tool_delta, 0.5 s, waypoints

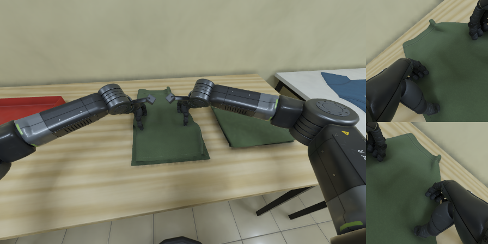R 8 443 475, -10 99 -1, -27 -2 96, 74, tips 15 0 124, 21 89 125, 4 88 125, -13 88 122, -27 89 109. L -168 443 448, 10 99 2, 6 2 -100, 73, tips 15 -1 124, 21 -88 125, 4 -89 125, -13 -89 122, -28 -89 109. Base. Head -9 36. Camera 461, 2 71 70, 100 -3 0

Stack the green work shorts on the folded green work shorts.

R500499503501500500427t503549492i500474497m500482498r500489500l500491500 L499500502500500500427t503450491i500528496m500519498r500512500l500510501 B500500500 E500500
